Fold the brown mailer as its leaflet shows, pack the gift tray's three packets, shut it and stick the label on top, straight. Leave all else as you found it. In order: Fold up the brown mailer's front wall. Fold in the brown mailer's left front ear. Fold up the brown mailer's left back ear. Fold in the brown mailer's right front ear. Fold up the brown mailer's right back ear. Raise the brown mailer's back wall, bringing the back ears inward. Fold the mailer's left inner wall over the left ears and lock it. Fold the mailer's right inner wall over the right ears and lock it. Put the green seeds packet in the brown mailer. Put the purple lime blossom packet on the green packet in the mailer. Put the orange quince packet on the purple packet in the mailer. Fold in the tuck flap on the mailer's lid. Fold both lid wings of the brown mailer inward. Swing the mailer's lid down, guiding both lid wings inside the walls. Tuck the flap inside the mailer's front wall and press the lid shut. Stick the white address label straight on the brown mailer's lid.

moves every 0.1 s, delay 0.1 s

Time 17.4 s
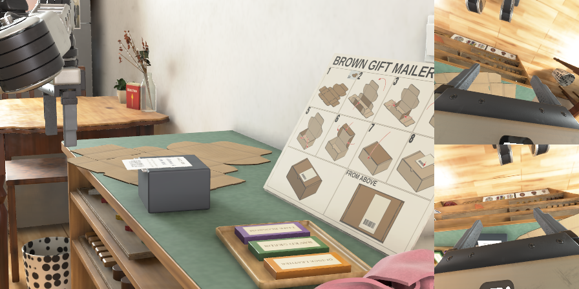C512 R433558535500600500451500587110e439515464 L392543606500600500451500587110e331501642

hold
R500498500 L500498500
R500491500e500491500 L500491500e500491500
R500483500e500482500 L500483500e500482500
R500477500e500477500 L500477500e500478500
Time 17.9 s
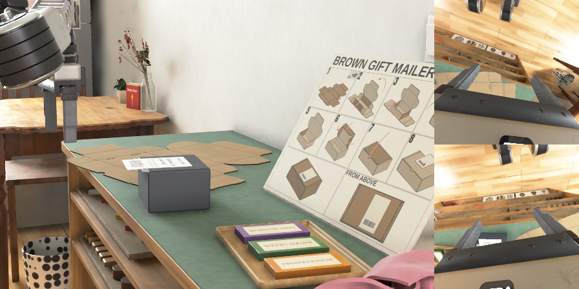C512 R433555535500600500452500587110e439514464 L392540606500600500451500587110e331500642

R500474500e500477501 L500474500e500477499
R500475500e500478501 L500475500e500478499
R500479500e500479500 L500479500e500480500
R500480500e500480500 L500481500e500480500
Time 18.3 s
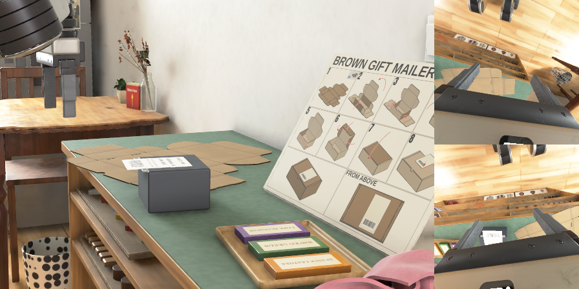C512 R433544535500600500452500587110e438504464 L392529606500600500451500587110e331490642

R500480500e500480500 L500481500e500480500
R500484500e501482500 L500484500e500481501
R500492500e501487499 L500491500e500487501
L500498500
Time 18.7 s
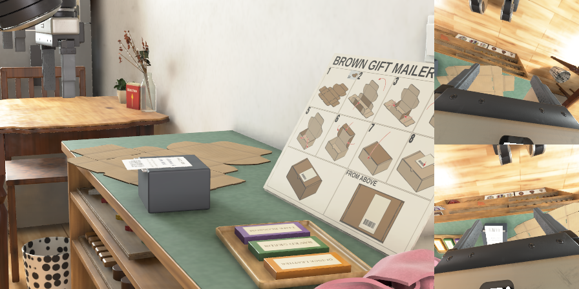C512 R433536535500600500451500587110e439495464 L392522606500600500451500587110e331481642

hold
hold
hold
hold
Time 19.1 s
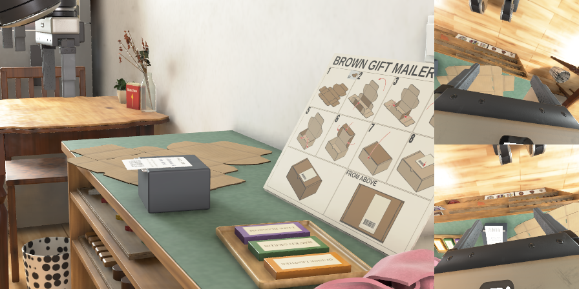C512 R433537535500600500452500587110e439494464 L392522606500600500451500587110e331480642

B505500504
B517500513
B531501524
R502501502 B544501533
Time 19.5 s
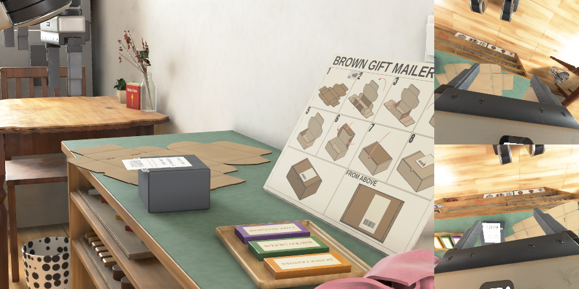C512 R436536540500600500449500586110e442494467 L393521609500600500449500586110e331480643

L500501502 B553502540
B558502543
B558502544
L500500500 B553502540
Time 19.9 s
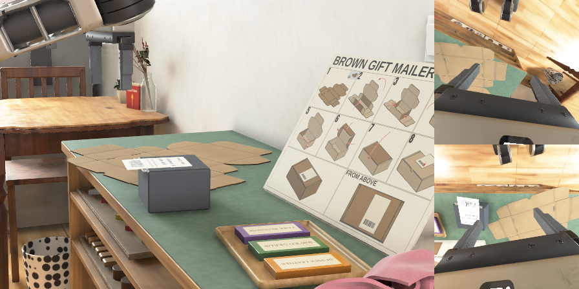C512 R453536565500600500439500579110e466494492 L402522629500600500439500579110e336480654

R499500500 B544502534
B532501525
R499499499 B518500514
L500499498
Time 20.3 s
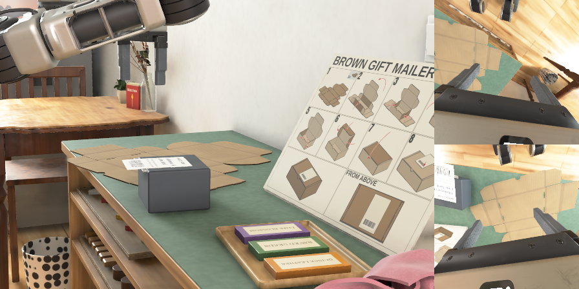C512 R464537586500600500432500573110e486494517 L407522645500600500432500573110e339480665

hold
hold
hold
hold
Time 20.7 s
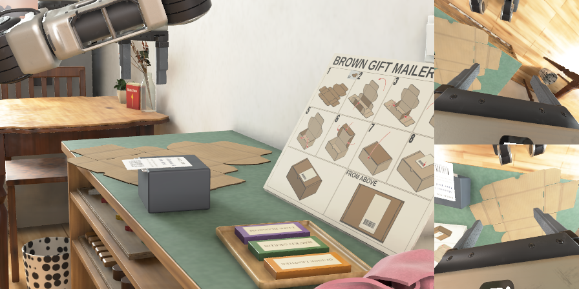C512 R464536586500600500432500573110e487494518 L407522645500600500432500573110e339480665

R500500499
hold
hold
hold
R507519509500500500475 L508513483500500500460
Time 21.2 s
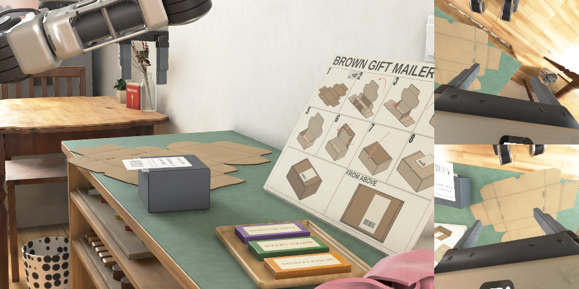C512 R464536586500600500432500573110e487494518 L408522645500600500432500573110e340480665

R515538518 L516527465500498500460
R519547522 L520534458500490500460
R519547522 L519534456500480500460e533491491
R517547522 L518534455500474500460e537487485
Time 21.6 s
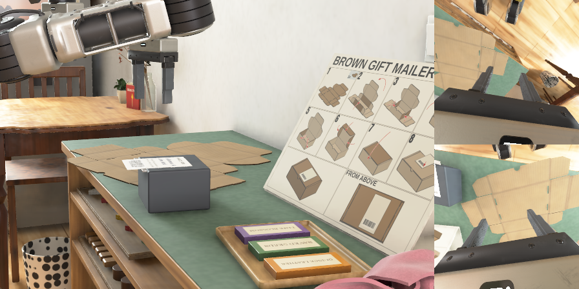C512 R470550592500600500432500573085e489500523 L413531633500600500427500569056e348479664

R517547520 L520534455500471500471
R513547516e501519513 L520534455499469499500
R508545511e500517512 L520534455499469499500
R504540505 L519533456500469499500
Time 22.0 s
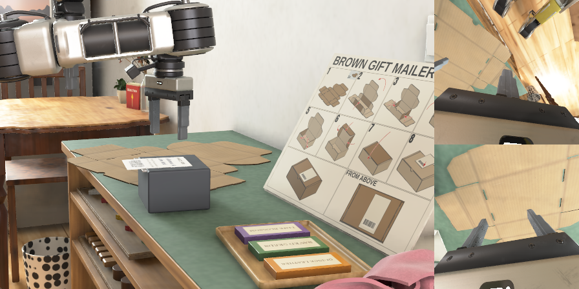C512 R476570600500600500432500573085e490509530 L421546613500600500406499533000e366475656

R502534501 L519533458500469500500
R500527500 L518532460499469499500
R500520500 L516533464499469499500e535502464
R500512500 L512535473500469499500
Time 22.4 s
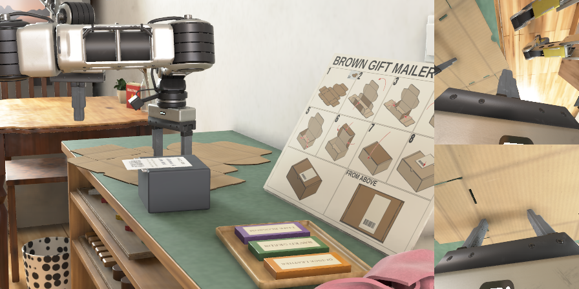C512 R477585601500600500432500573085e490516532 L429561595500600500401500488000e385474642

L509537484500469500500
L506536493499469500500
L503532499499471499500
L501520501500482499500
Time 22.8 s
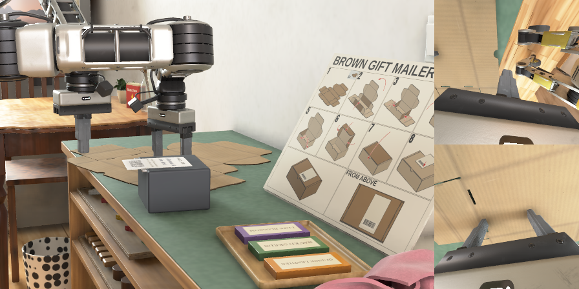C512 R477585601500600500432500573085e490516532 L432576586499600500417500444000e396477630

L501508501
L501502501e501503503
L501501501
hold
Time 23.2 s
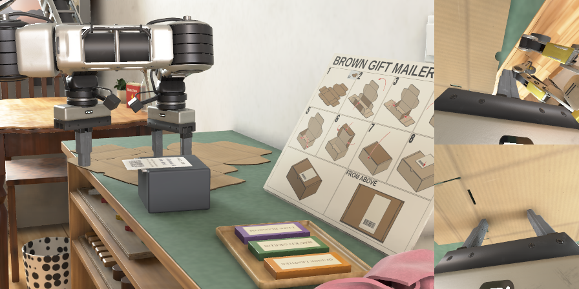C512 R477585601500600500432500573085e490516532 L432582586500600500427500432000e398479628

hold
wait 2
L502500502
hold
hold
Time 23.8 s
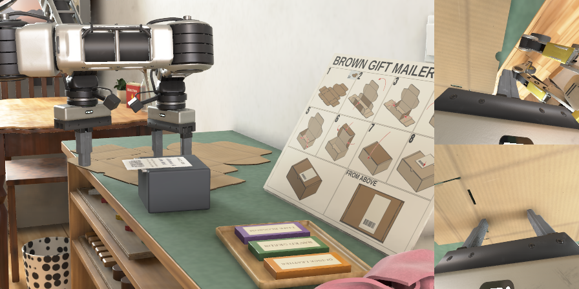C512 R477585601500600500432500573085e490516532 L432582586500600500427501432000e398479628

hold
L503508503e503510505
L505515505e506518510
L506512506
L507504507
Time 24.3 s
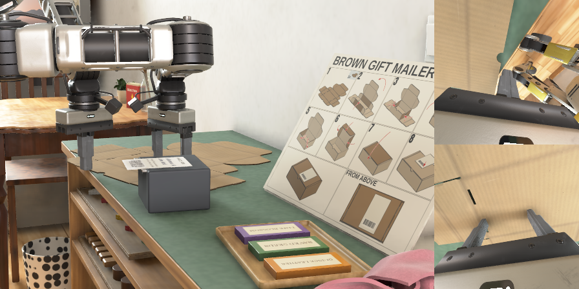C512 R477585601500600500432500573085e490516532 L433585587500600500427500432000e400483631

L506500506502500498500
L506498505505500494500e499495495
L506496504508500491500e499492492
L506493504509500490500e499490490
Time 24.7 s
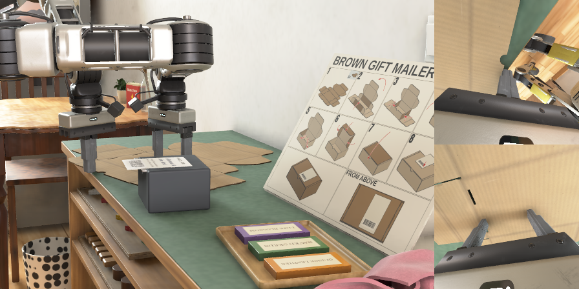C512 R478585602501600501432500573085e490516532 L435586589503600503427505432000e400484631

L507490505510500489500e499490491
L508487506510500489500e498492493
L511484507509500490500e497493497
L513482509508500491500e495491498
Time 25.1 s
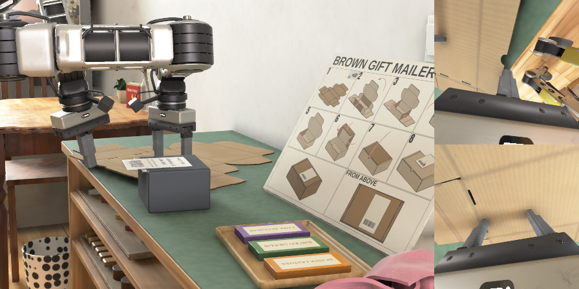C512 R478585602501600501432500574084e490516532 L435582590517597516429524434000e399480627

L517481513505500493500e493490501
L519483515
L522488518500501500500
L522494519498506504500
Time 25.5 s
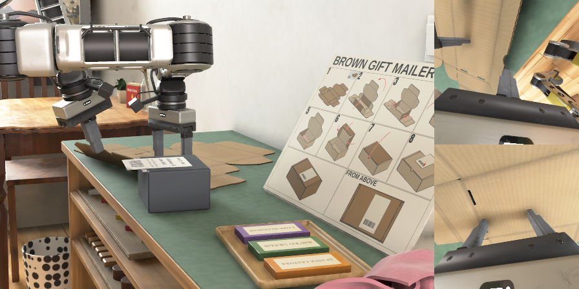C512 R478585602501600501432500573085e490516532 L440574594525594523431534436000e397477629

L518500519495520508500e492525538
L513505519491533511500e489539550
L508511520491541512500e487546548
L503514523493546509500e485543539
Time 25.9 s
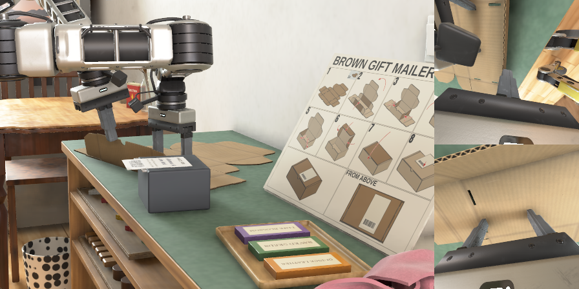C512 R478585602501600501432500573085e490516532 L446570600519598510413521455000e393485643

L498517524495548506500e484543533
L497521526498549504500e487539525
L498524524501550502500
L505517517503550498500
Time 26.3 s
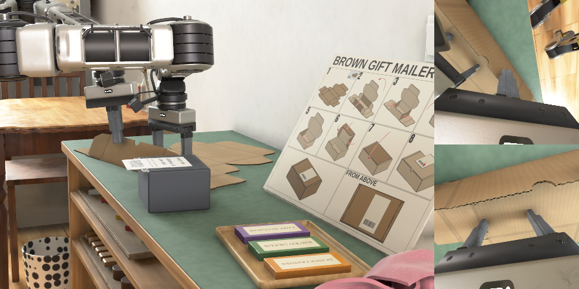C512 R478585602501600501432500573085e490516532 L447575609511599491403513522000e387502657

L505515513504543497500
L504511509503524498500
L499506507502507499500
L481497508
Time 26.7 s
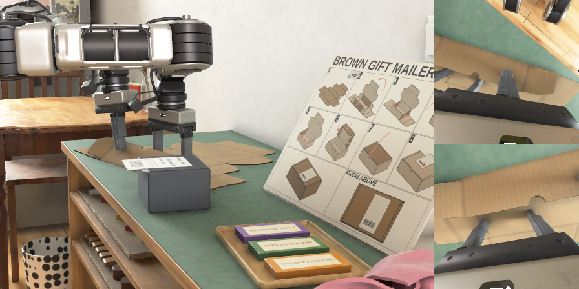C512 R478585602501600501432500574085e490516532 L448578613509599488432515572000e385508659

L462492510505499500500
L458499510513499496500
L462510510521498493500
L464515510523498492500e501482494
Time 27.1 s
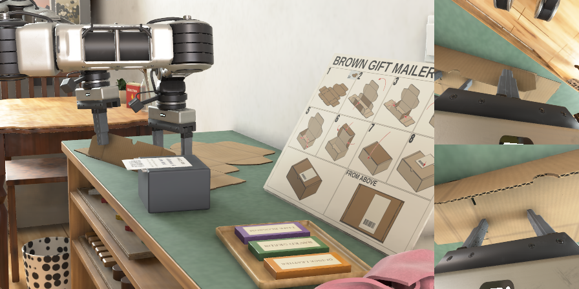C512 R478585602501600501432500574085e490516532 L435577616513599498433510573000e377503664

L469513507522498492500e511485489
L482509500517499492500e519494486
L494505496511499493500
L499503497505499496500
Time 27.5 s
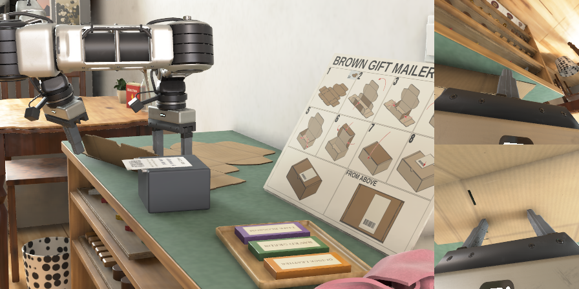C512 R478585602501600501432500574085e490516532 L423582619525592528431497573000e380497660

hold
hold
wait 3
L501501499
hold
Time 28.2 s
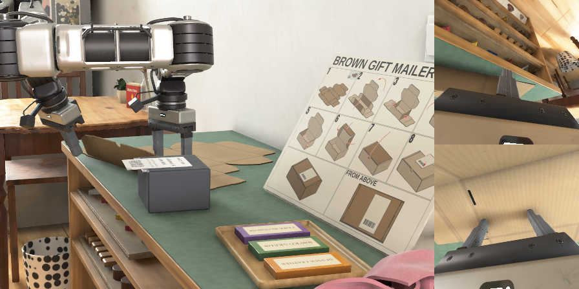C512 R478585602501600501432500574085e490516532 L422582618528590533431496572000e383498659

hold
L511496517497505494500
L522492531494510487500
L528492528490510487500
